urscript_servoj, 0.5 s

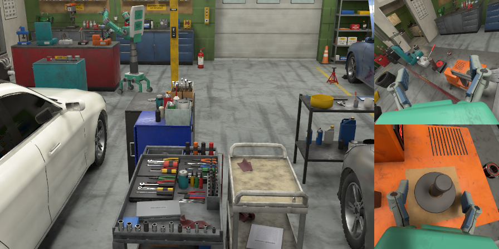R joints 80 17 100 85 39 75 65, 693 -57 513, 71 6 -70, 9 -100 0, 104. L joints 146 46 80 99 -92 -52 -148, 550 200 1015, 89 -38 -26, -44 -88 -19, 116. Torso joints 346. Base. Camera -4410 6649 1643, 42 -85 -33, -90 -44 0
servoj([1.3893, 0.2972, 1.7502, 1.4812, 0.6799, 1.3044, 1.1317]) # right
rq_move(25) # right
servoj([2.5514, 0.8004, 1.3916, 1.7350, -1.5998, -0.8993, -2.5747]) # left
rq_move(0) # left
set_torso([0.346])
set_base([0.000, 0.000, 0.0000])

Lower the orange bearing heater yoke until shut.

servoj([1.4280, 0.3316, 1.7677, 1.5857, 0.7149, 1.3838, 1.1581]) # right
set_base([0.000, 0.000, -0.0001])
